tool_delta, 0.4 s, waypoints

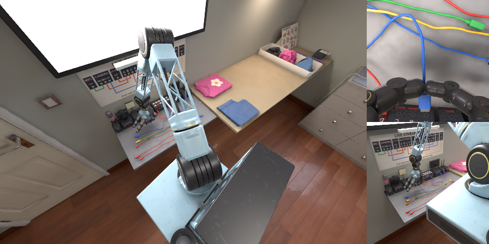R -290 927 669, -3 100 -1, -77 -3 -64, 0, tips 0 -17 157, 30 127 155, 0 5 159, -30 125 157. Base. Camera 994, 0 81 59, 100 0 0

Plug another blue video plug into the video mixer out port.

R512397499498498502500t500503499i500500500m500496498r500500500 B500500500
